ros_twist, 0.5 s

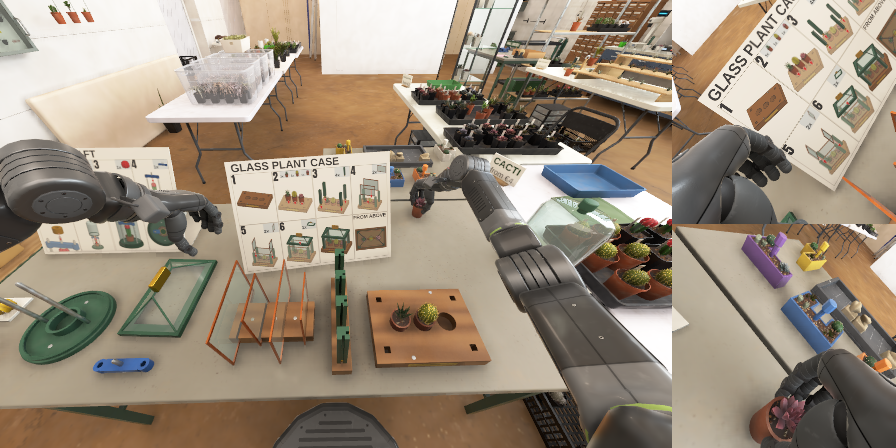R 708 -296 44, 0 0 -100, 93 35 0, 35, tips 15 21 124, 21 71 126, 4 71 125, -12 65 122, -28 67 109. L 419 263 202, 0 0 -100, -94 33 0, 48, tips 15 -15 124, 21 -78 126, 4 -78 126, -12 -78 122, -28 -81 109. Base. Head -1 40. Camera 110 0 537, 72 -1 -69, -1 -100 0

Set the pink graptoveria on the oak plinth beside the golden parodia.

right_twist: {linear: {x: -0.114, y: 0.066, z: 0.069}, angular: {x: 0.00, y: 0.01, z: 0.00}}
right_gripper: {position: 0.020}
right_thumb: {thumb_x: -0.001, thumb_y: -0.008, thumb_z: 0.002}
right_index: {index_x: 0.001, index_y: 0.004, index_z: 0.000}
right_middle: {middle_x: -0.001, middle_y: 0.003, middle_z: 0.002}
right_ring: {ring_x: 0.000, ring_y: 0.000, ring_z: 0.000}
right_little: {little_x: 0.000, little_y: 0.000, little_z: 0.000}
left_twist: {linear: {x: 0.000, y: 0.000, z: 0.000}, angular: {x: 0.00, y: 0.00, z: 0.00}}
left_gripper: {position: 0.048}
left_thumb: {thumb_x: 0.000, thumb_y: 0.000, thumb_z: 0.000}
left_index: {index_x: 0.000, index_y: 0.000, index_z: 0.000}
left_middle: {middle_x: 0.000, middle_y: 0.000, middle_z: 0.000}
left_ring: {ring_x: 0.000, ring_y: 0.000, ring_z: 0.000}
left_little: {little_x: 0.000, little_y: 0.000, little_z: 0.000}
cmd_vel: {linear: {x: 0.000, y: 0.000}, angular: {z: 0.000}}
head: {pan: 0.00, tilt: 0.00}
